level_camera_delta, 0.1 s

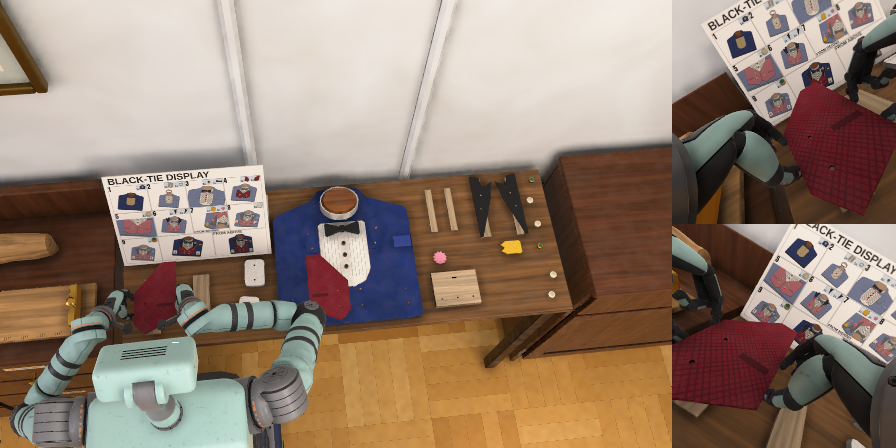R -367 1831 570, -32 95 -1, -11 -2 99, 21, tips 12 16 104, 13 62 105, 6 37 62. L -489 1830 556, 32 95 7, 13 3 -99, 20, tips 9 -17 104, 12 -63 105, 6 -36 60. Base. Camera 2761, 3 91 40, 100 -3 0

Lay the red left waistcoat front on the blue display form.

R499499499500500500495t501505500i501496500m500500499 L503500500500500499498t504499500i501501500m500500500 B500500500
